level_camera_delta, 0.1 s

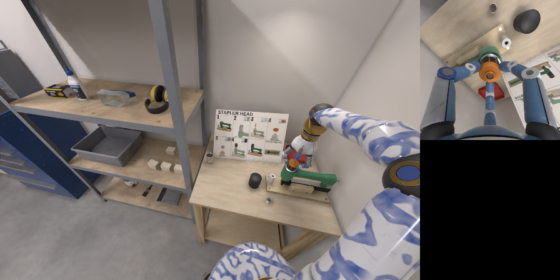R 379 527 437, 0 100 0, -31 0 95, 39, tips 0 -28 147, 24 14 147, -24 14 147. Head 18 42. Camera 733, 0 67 74, 100 0 0

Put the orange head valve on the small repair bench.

R500500500500500500482t500511496i486492493m514492493
